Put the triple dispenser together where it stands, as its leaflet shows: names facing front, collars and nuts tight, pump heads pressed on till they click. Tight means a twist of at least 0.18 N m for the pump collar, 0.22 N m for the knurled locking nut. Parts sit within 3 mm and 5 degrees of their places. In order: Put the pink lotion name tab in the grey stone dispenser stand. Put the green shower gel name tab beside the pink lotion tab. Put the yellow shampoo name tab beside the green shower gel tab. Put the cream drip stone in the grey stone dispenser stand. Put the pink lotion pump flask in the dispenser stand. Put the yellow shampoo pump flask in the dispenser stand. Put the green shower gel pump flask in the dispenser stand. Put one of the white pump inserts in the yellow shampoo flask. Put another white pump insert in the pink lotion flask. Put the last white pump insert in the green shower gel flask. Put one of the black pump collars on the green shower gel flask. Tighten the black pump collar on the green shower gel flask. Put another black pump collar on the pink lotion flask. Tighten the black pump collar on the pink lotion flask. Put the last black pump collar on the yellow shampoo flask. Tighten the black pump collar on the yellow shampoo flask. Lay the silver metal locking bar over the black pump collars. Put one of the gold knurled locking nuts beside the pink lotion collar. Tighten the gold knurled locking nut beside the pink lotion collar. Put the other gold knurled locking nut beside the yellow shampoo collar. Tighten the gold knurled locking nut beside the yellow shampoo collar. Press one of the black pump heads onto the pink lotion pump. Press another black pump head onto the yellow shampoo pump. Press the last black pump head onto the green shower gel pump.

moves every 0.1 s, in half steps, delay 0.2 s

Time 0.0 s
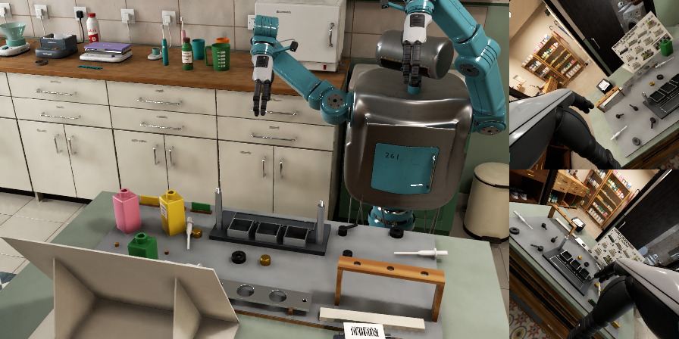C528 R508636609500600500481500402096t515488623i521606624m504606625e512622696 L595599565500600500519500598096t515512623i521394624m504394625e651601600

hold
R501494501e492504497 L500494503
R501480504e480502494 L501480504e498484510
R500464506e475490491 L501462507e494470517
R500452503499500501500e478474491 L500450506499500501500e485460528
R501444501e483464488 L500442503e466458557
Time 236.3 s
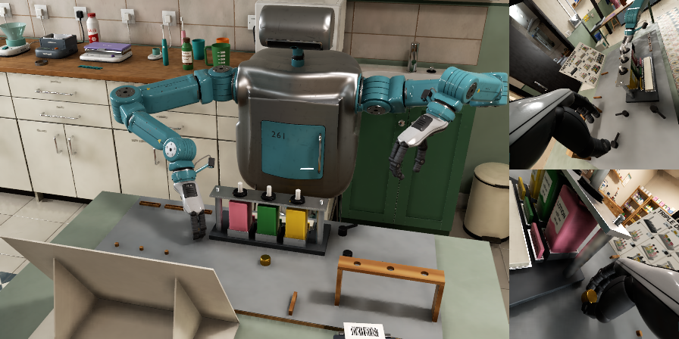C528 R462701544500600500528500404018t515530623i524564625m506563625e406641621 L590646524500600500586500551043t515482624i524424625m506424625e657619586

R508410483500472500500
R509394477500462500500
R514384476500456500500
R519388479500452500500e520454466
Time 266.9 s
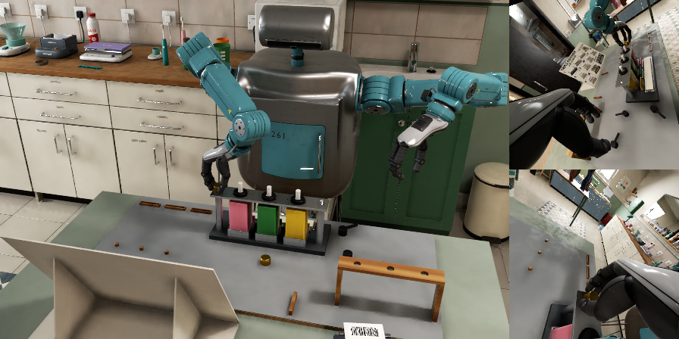C528 R477669547499600500416499555023t521529624i525564625m506570626e463594588 L590646524500600500586500551043t515482624i524424625m506424625e657619586

R500500502501388498500t495496501i499503501m500499500e425502523
R502500501500400500500t496497500
R502502501500420500500t496497500i500498500m500498500
R500502502500448500500
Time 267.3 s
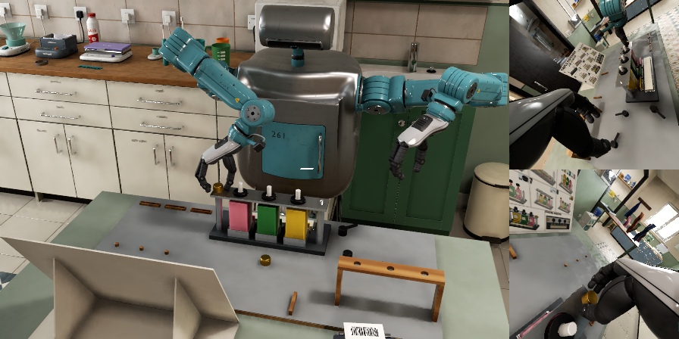C528 R477669547500600499402500480033t516524624i524572626m506572625e450592594 L590646524500600500586500551043t515482624i524424625m506424625e657619586

R500502500500478500500m500499500
hold
R500502500500500500500
hold
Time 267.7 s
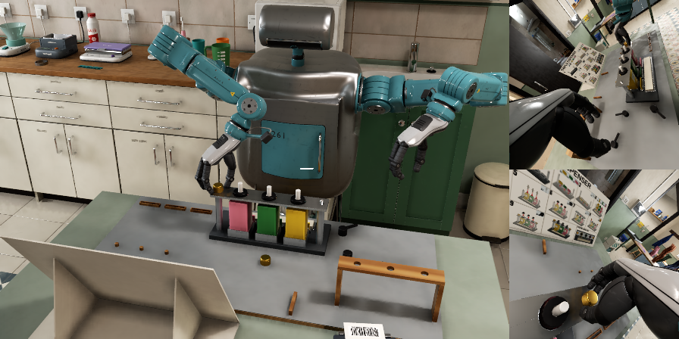C528 R478669548500600499410499457033t514523624i524570625m506570625e445592596 L590646524500600500586500551043t515482624i524424625m506424625e657619586

Rt501506500i500495500m500494500
R500502500500502500500t501512500i500489500m500489500
R500502500500504500500t501512500i500489500m500489500
Rt501508498i499499499m500497498
R500502500500518500500t502520492i498495497m500492495
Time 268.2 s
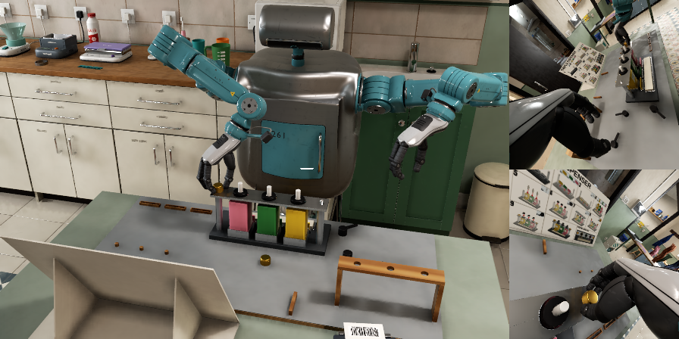C528 R477669548500600499409500458020t515529625i524563626m506564626e445592596 L590646524500600500586500551043t515482624i524424625m506424625e657619586

R500502500500544500500t504532486i498488495m499486492
R500502498500574502500t504528488i498489496m499487494
R498500499500598502500t505528488i498488496m499486494
R498500500500598500500t508529487m499485493e544520470
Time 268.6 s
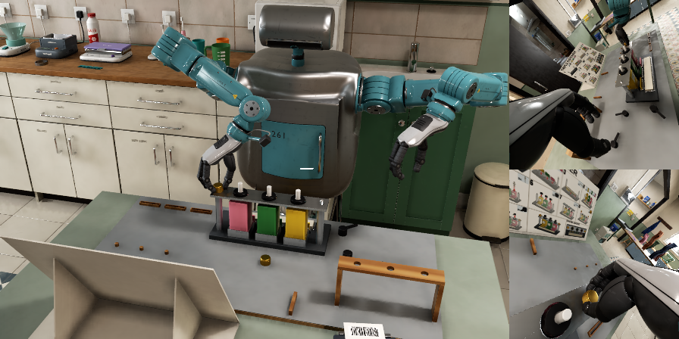C528 R478670547500600499401500487017t511532623i524562624m506564625e450594592 L590646524500600500586500551043t515482624i524424625m506424625e657619586

R499500502500584500500t512528487m499484492
R501500504502556500500t516528487m499483492
R501498504502524500500
Rt520528488m498481491
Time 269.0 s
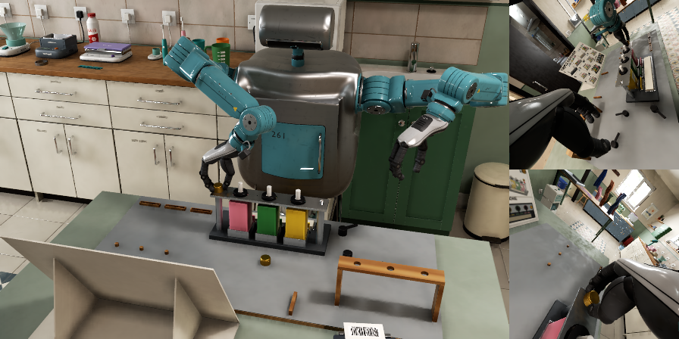C528 R477670547499600500411499545015t504533622i524560624m507567625e457598587 L590646524500600500586500551043t515482624i524424625m506424625e657619586

hold
Rt518527489 Lt500499500i500501500
Rt510513496i499495498m500491496 Lt500497500i500502500m500501500
R502500501500504498500t499500500i500501500m501500500 Lt501491499i499504499m500504499
Rt500499500m501501500 L493500498500496500500t500497500i500502500m500501500
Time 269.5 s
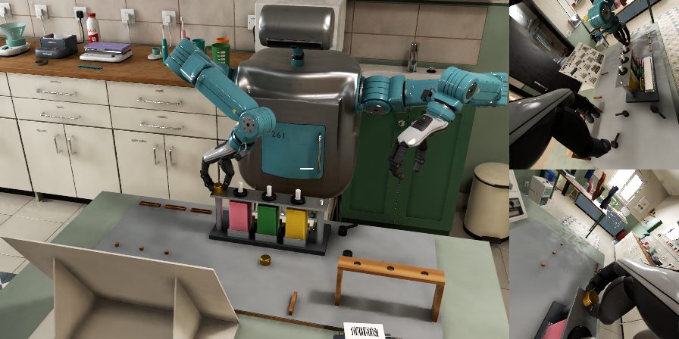C528 R477670547499600500411499546016t504533622i524561624m506567625e457598587 L590646524500600500586500551042t515482625i524425625m506424625e657619586

Rt500498500i500501500m500502500 L480500495500488500500t500502500i500499500
R500498500t501498500i500501500m500503500 L454500489500474498500
R500494500t501497500i500502500m500504500 L425500480500458498500
R500486500t505493501i499506500 L398500474500446500500
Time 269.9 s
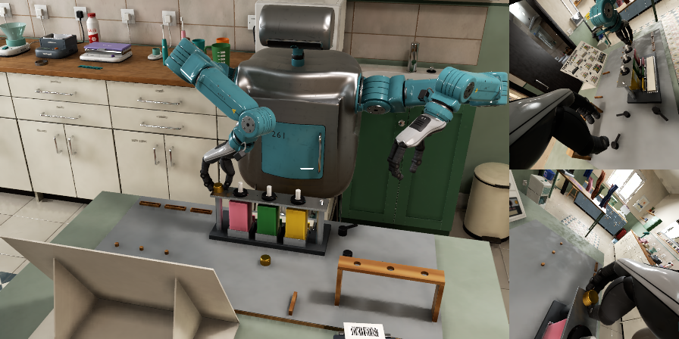C528 R478670547499600500412499547020t504531622i525564624m507568625e457598587 L587646523500600500582500557038t515479624i524426625m506426625e655616584

R500476500t507494502i499507501m499500500 L383500470500436500500e418418445
R496470501500496500500t508495502i499505501 L376500468498432500500e388408440
R492466502500490500500i500501501 L374498466498430500500e363412442
R487468505500478500500t504499501i500499500 L379508469498430500500e348430448
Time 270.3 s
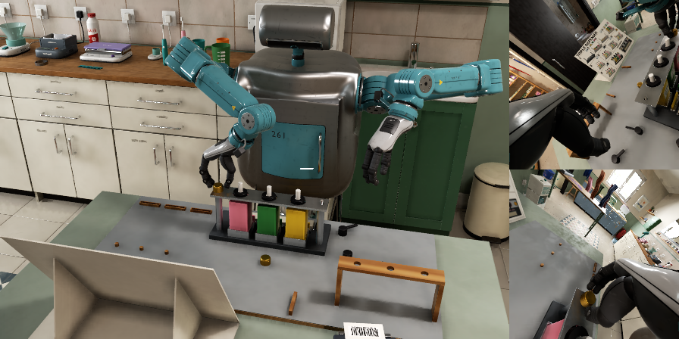C528 R478666547499600500412499547031t510525623i524570625m507571625e457596588 L565646517501600501552499585040t515481624i524426625m506426625e638600572

R478474510500464500500 L386520474498430500500e339450459
R468480512500450500500 L397544483498430500500
R462484514500438500500 L408566495496430501500
R459486517500432500500 L420588504496430499500e355538467
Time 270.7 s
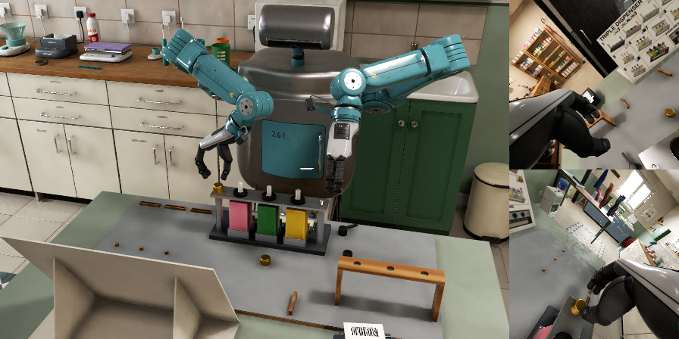C528 R474660549499600500404499528032t514523624i524570625m506570625e451591594 L540649511500600501503499600040t515481624i524426625m506426625e604589562

R457486517500430500500 L428600510498430500500e370576461
R457488517501430498500 L431608512498430500500e377608463
R457488517501430498500 L431610514498430500500
R457486517500430500500e419514579 L433602513498436500500e388630498
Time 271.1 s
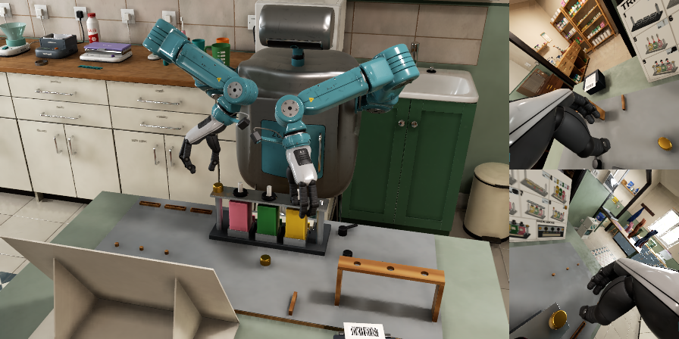C528 R465656552499600499403499478032t515523624i524570625m506570625e435589606 L523669512500600500453500588040t515481624i524426625m506426625e575604555

R457486517500430500500e418528583 L441590511498442500500e402636513
R459488517500430500500e413556580 L459574508500454500500e420610525
R459488517500430500500 L472548505500472500500e443570529
R457488517500430500500 L486524502498486500500e470536518
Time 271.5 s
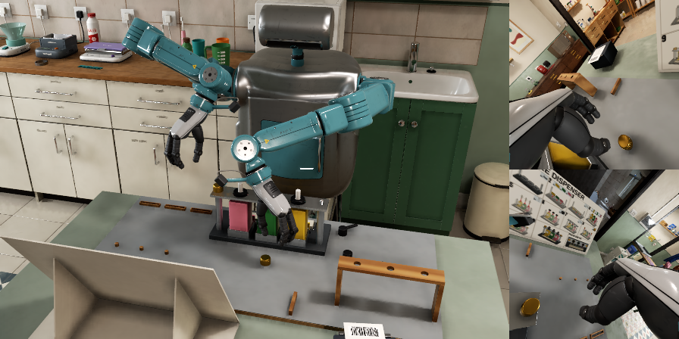C528 R455653556500600500427500432032t515523624i524570625m506570625e416596623 L510690515500600501418500557040t515481624i524426625m506426625e553630557

R457486517500430500500 L496508501498494500500
R457488517500430500500
R456486515500428500500
R456486515500428500500
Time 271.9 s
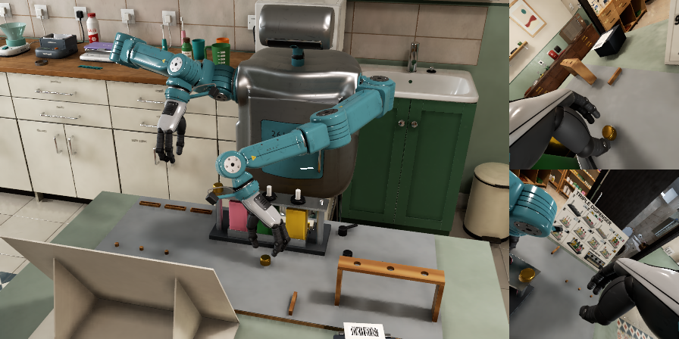C528 R446651559500600500471500404032t515523624i524570625m506570625e404610641 L507695515500600500413500549040t515481624i524426625m506426625e549635560

R457486517500430500500
R458488515500434500500
R464490513500442500500
R473492509500456500500
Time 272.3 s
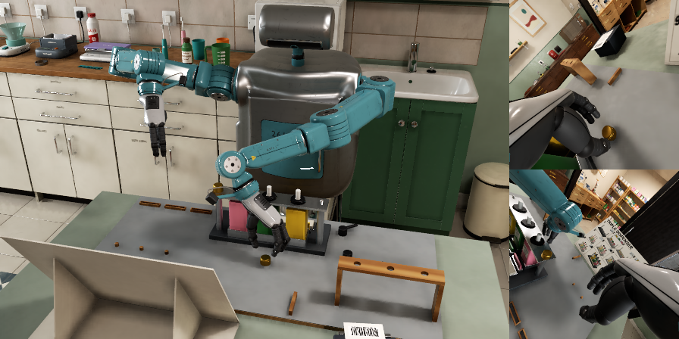C528 R437648563500600500523500403032t515523624i524570625m506570625e401620650 L507694515500600500413500549040t515481624i524426625m506426625e549635559

R483494506500470500500
R490498502500484502500
R496500501500494502500
hold
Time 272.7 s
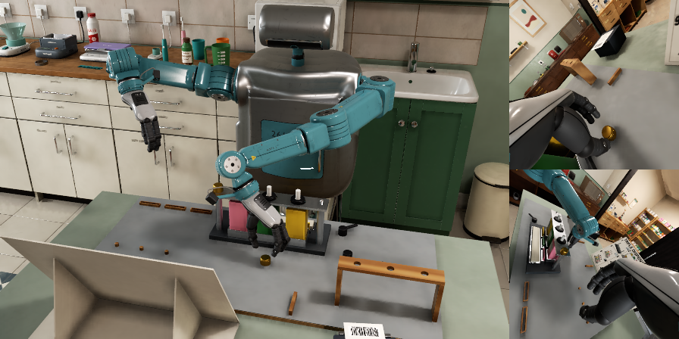C528 R432646565501600500550500413032t515523624i524570625m506570625e401621650 L507694515500600500413500549040t515481624i524426625m506426625e549635559

hold
L500506500
L500516500
L500526498e499528502
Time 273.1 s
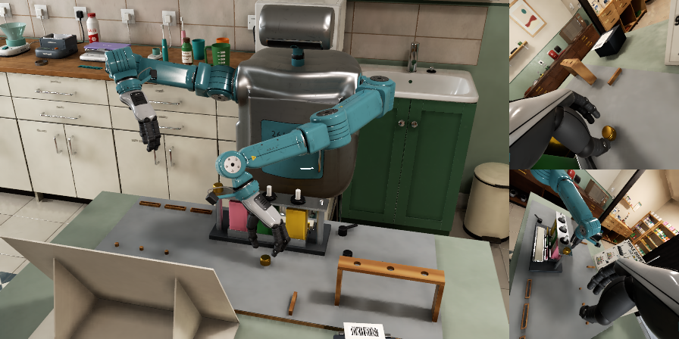C528 R431646565500600500551500414032t515523624i524570625m506570625e401621650 L507695515500600500413500549040t515481624i524426625m506426625e549635559

L498532499e499536504
L498530500e497528505
L498520500e497518505
L500508500
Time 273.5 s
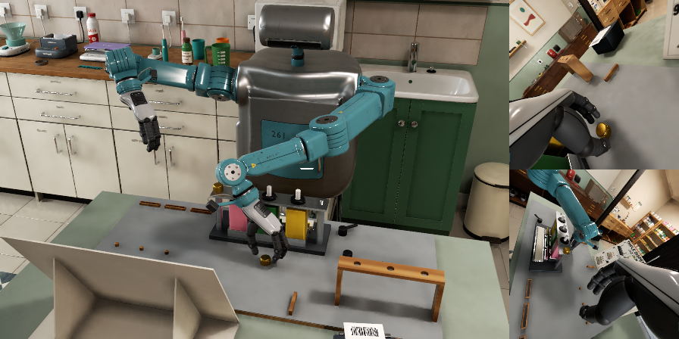C528 R431646565500600500551500414032t515523624i524570625m506570625e401621650 L507701515500600500413500549040t515481624i524426625m506426625e548641560

L500504500
hold
hold
Lt500497500i500502500m500502500
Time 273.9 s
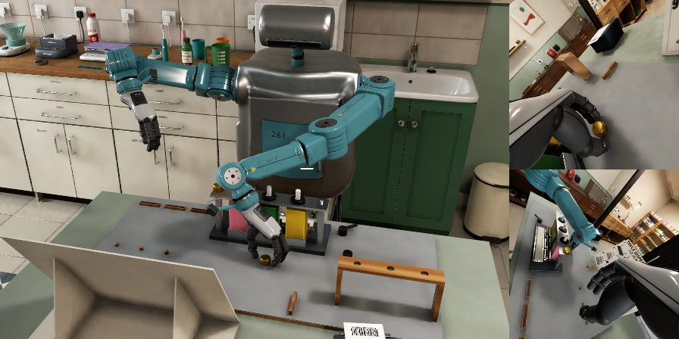C528 R431646565500600500551500414032t515523624i524570625m506570625e401621650 L507702515500600500413500549040t515481624i524426625m506426625e548642561

L500502500t500492500i500508500m500508500
Lt500488500i500512500m500512500
Lt500489500i500511500m500511500
Lt500496499i500502499m500501499
Lt501492497i499502499m500503498
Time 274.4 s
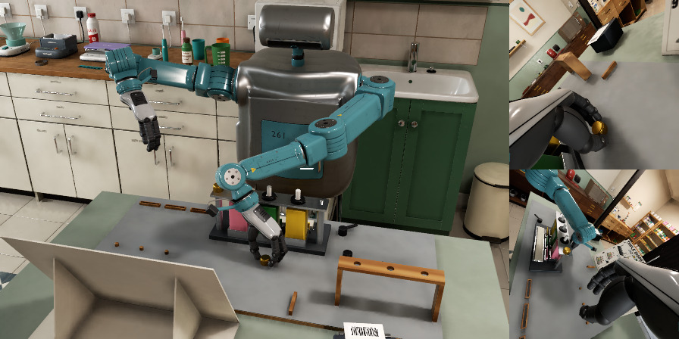C528 R431646565500600500551500414032t515523624i524570625m506570625e401621650 L507703515500600500413500549021t515471625i524436626m506436626e548642561

Lt501486495i499505498m500505497
L500498500i499506498m500507498
L500492500i499508498
L502482500
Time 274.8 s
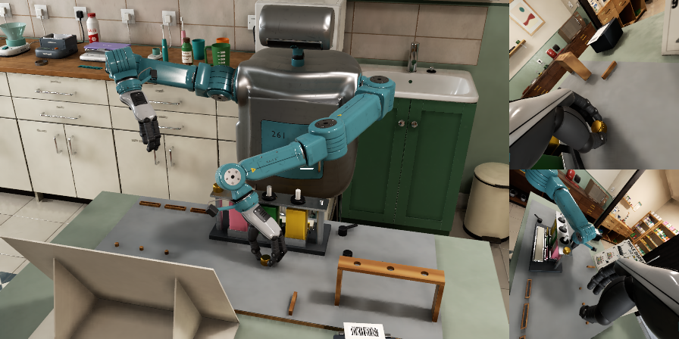C528 R431646565500600500551500414032t515523624i524570625m506570625e401621650 L507702515500600500413500549018t516469623i524435625m506435625e548642561

L508462500i499507498
L518440497t501488497
L530418494
L538402494
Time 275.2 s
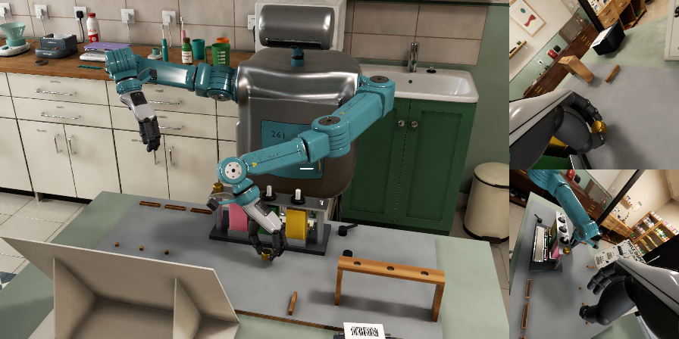C528 R431646565500600500551500414032t515523624i524570625m506570625e401621650 L508695515500600500413500549018t515469623i524436625m506436625e551638558

L544392493500500500500e552432476
L548392494e552418485
L556404502e560414491
L565422512e573422494
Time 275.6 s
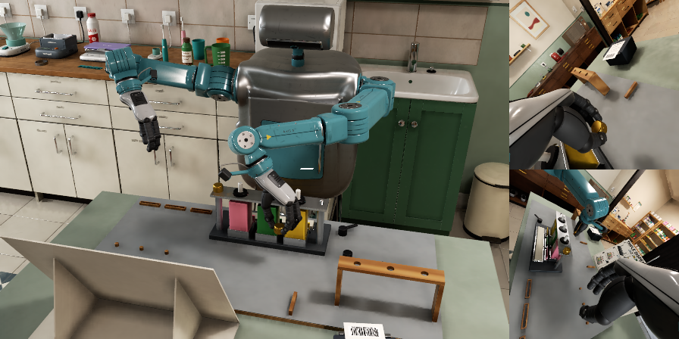C528 R431646565500600500551500414032t515523624i524570625m506570625e401621650 L517672513500600499413500549018t515469624i524436625m506436625e563624553

L574452533e583434493
L577484550e587436502
L569506561e573440510
L558516564e552444518
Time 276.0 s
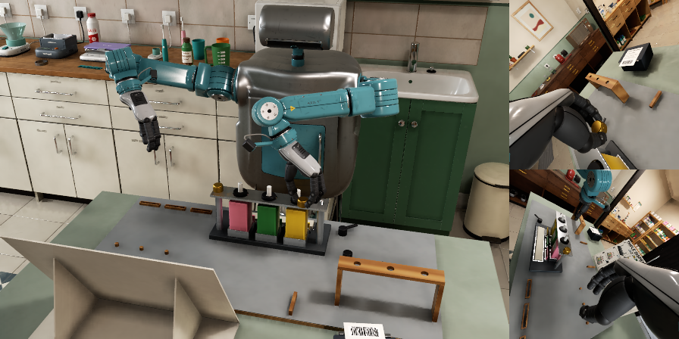C528 R431646565500600500551500414032t515523624i524570625m506570625e401621650 L533661520500600499413500549018t515469624i524436625m506436625e580608552

L537518548e530454519
L520512530e512468515
L510506514e502482510
L503502505
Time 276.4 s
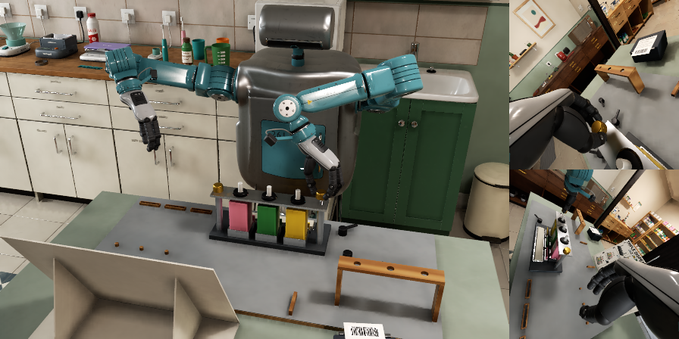C528 R431646565500600500551500414032t515523624i524570625m506570625e401621650 L541664530500600499413500549018t515469624i524436625m506436625e588598555

hold
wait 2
L498508499502500500500
L498514499e492498502
L498516499502500500500e491494504
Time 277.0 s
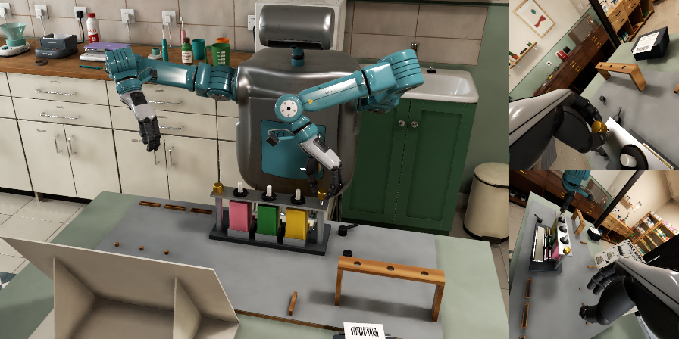C528 R431646565500600500551500414032t515523624i524570625m506570625e401621650 L542665531500600500413500549018t515469624i524436625m506436625e588598556

L498512500e493494504
Le497492505
hold
L500500500
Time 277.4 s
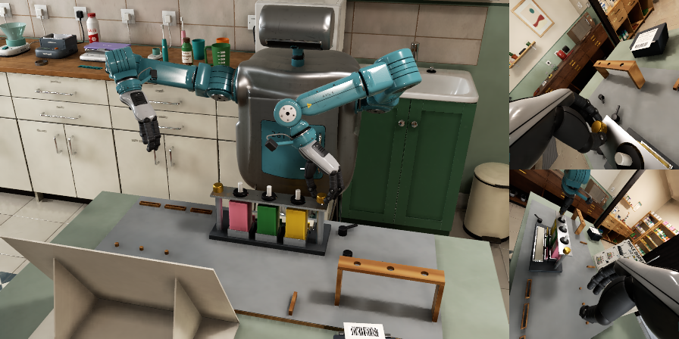C528 R431646565500600500551500414032t515523624i524570625m506570625e401621650 L541668531501600501413500549018t515469624i524436625m506436625e586596557

hold
hold
L500504500
L500506500500504500500
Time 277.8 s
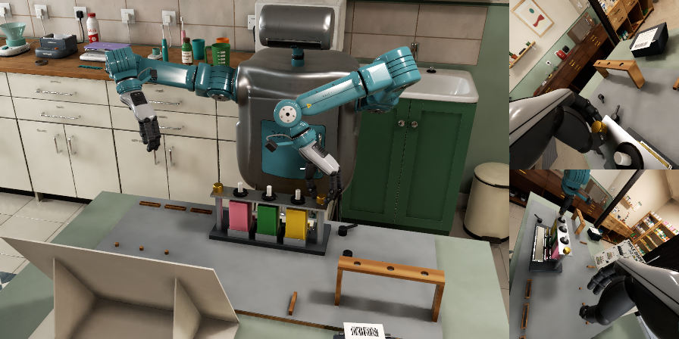C528 R431646565500600500551500414032t515523624i524570625m506570625e401621650 L541668531501600501413500549018t515469624i524436625m506436625e586596557

L500504500500528500500
L500502500500558502500
L500502500500586502500
L500502500500604500500e584496505
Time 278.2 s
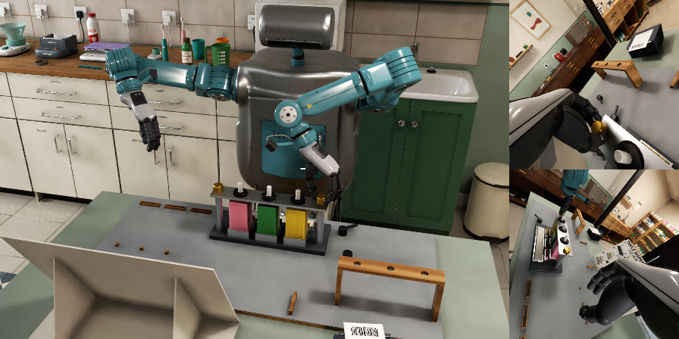C528 R431646565500600500551500414032t515523624i524570625m506570625e401621650 L542668531501600501421500561018t515469624i524436625m506436625e590596557

L500502500500612500500
L500502502502614500500e608518512
L500504502502614501500
L500502502500614502500e606540520
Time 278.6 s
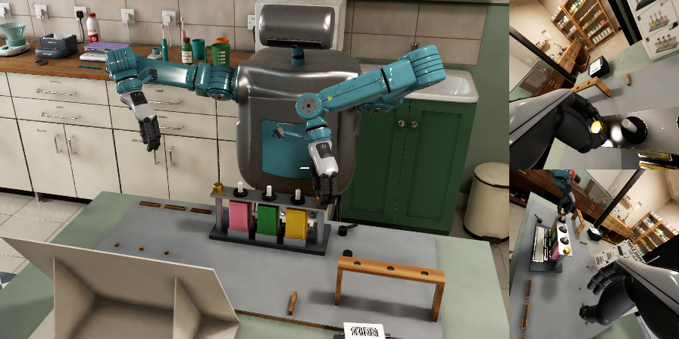C528 R431646565500600500551500414032t515523624i524570625m506570625e401621650 L542668531502600501485500599018t515470624i524436625m506436625e610597558

L502502501500604502500
L500502500500594500500
L500502500502588500500
L500502500502584501500
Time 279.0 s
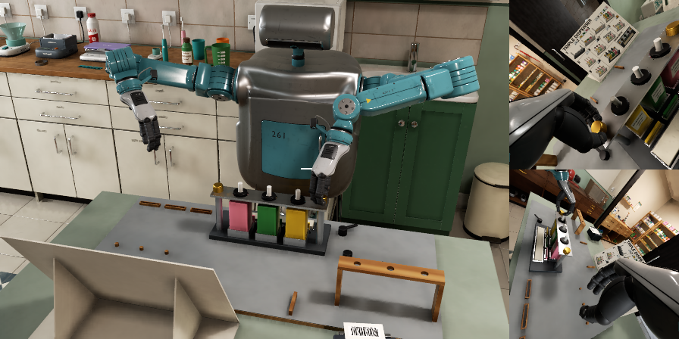C528 R431646565500600500551500414032t515523624i524570625m506570625e401621650 L542668531502600499561499579018t515469624i524436625m506436625e628605562

L500502500500582502500e514554488
Re500500500 L500502500500584500500e502578477
L500502500502590500500e485590467
L501502498502598500500
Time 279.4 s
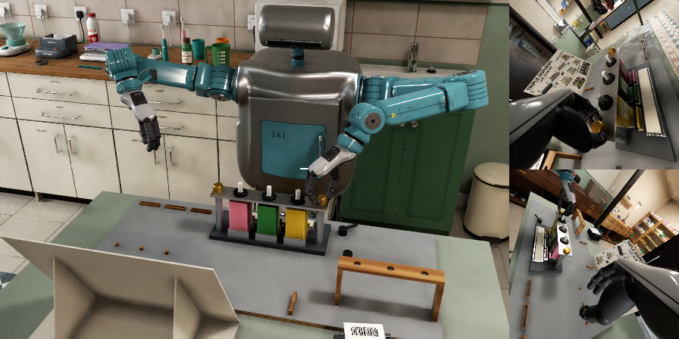C528 R431646565500600500551500414032t515523624i524570625m506570625e401621650 L542668531501600498596500529018t515470624i524436625m506436625e632617560

L501502498500606500500
L500502500500612500500
L500502500500614498500
L500502498500616498500e393498468
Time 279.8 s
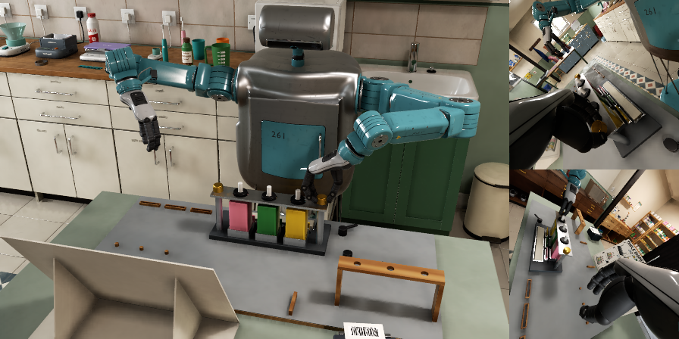C528 R431646565500600500551500414032t515523624i524570625m506570625e401621650 L542668531500600499590500457018t516469624i524436625m506436625e621628552

L500502500500616498500
L500502500500614498500e391484485
L498502500500614498500e400464497
L498502500498616499500e409436509
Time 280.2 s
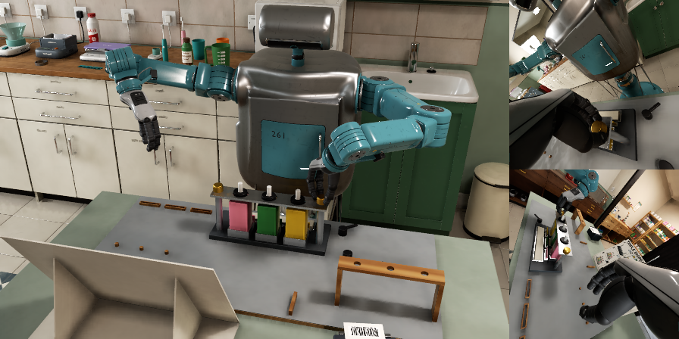C528 R431646565500600500551500414032t515523624i524570625m506570625e401621650 L542669531498600500526500404018t516469624i524436625m506436625e599628547

L498500500498616499500e420424518
L500500498497608497500e436428525
L500500498497592497500e460450521
L500500500498568499500
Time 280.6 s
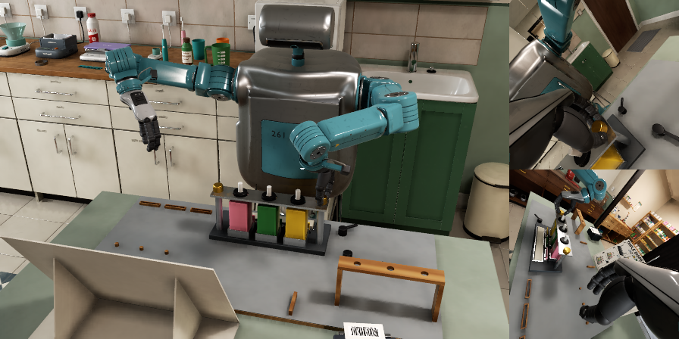C528 R431646565500600500551500414032t515523624i524570625m506570625e401621650 L542669531498600501445500416018t517470624i524436625m506437625e582614550

L500500498498536499500
hold
L500500500500502500500
L502500500500500500500
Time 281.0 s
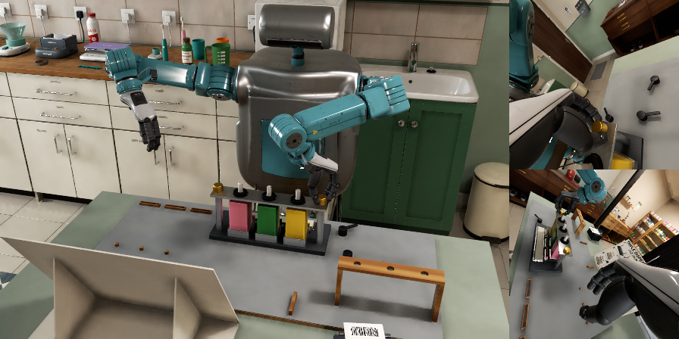C528 R431646565500600500551500414032t515523624i524570625m506570625e401621650 L541669531499600501416500445018t516469624i524436625m506436625e580611551

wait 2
L500502498t500492498i499504499m500504498
L500502498500502500500t500498500i500501500m500501500
Lt500501500i500499500m500499500
L500502500500496500500t500501500i500499500m500499500
